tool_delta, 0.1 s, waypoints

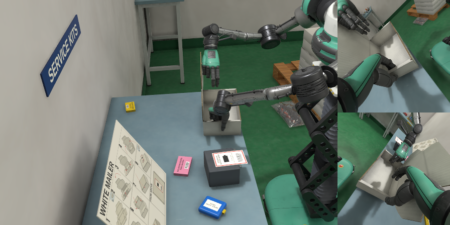R 147 832 1504, -1 100 -1, -6 -1 -100, 63, tips 15 8 125, 24 86 125, 6 86 126, -10 41 66, -21 39 60. L 157 935 1282, 0 100 0, 1 0 -100, 3, tips 15 -39 123, 23 -57 124, 8 -58 123, -10 -44 55, -22 -42 50. Base. Camera 1830, -4 55 83, 100 7 0

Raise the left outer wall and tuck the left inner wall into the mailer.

R500499501500500500499t500500500i500499500m500498499r501500499l500500500 L502500502500501500497t506462477i497519491m497517490r500500501l501501501 B528539500
